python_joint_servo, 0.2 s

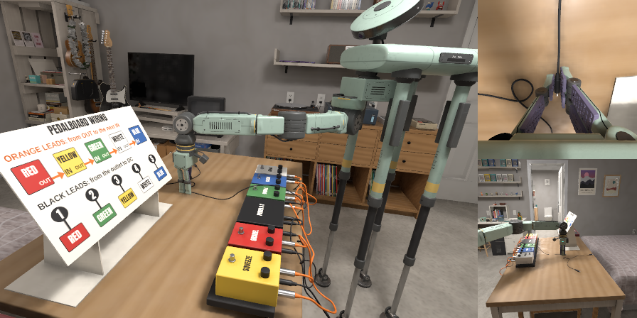R joints -42 93 96 53 -96 -88 12, 878 177 779, 0 0 -100, 39 92 0, 9. Torso joints 601. Base. Camera 773 1084 1216, -9 -94 -33, -100 8 5
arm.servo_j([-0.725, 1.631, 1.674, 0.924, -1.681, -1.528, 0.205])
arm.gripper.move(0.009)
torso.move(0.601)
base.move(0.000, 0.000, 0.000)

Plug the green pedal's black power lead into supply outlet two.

arm.servo_j([-0.725, 1.646, 1.660, 0.923, -1.685, -1.548, 0.206])
arm.gripper.move(0.000)
